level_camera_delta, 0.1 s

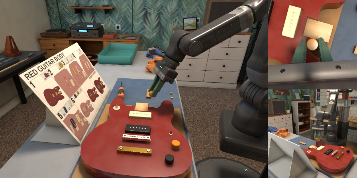R 76 345 629, -45 89 -10, -23 -1 97, 24. Camera 471, 0 47 88, 100 0 0

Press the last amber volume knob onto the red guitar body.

R517501442499486500476
